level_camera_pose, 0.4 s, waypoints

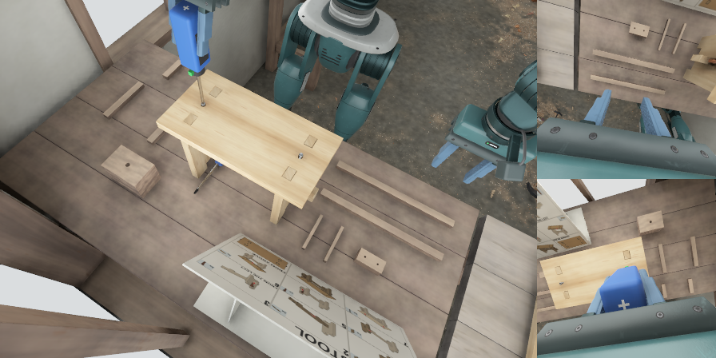R -111 375 449, -14 96 -23, -86 0 52, 42. L 365 479 277, -1 100 0, -86 0 52, 50. Base. Camera 750, 5 89 45, 100 -6 0
R472594362486596477414500552042 L591620319499600500414500552050 B500500500

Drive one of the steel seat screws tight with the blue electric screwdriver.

R472596362486596477414500552032
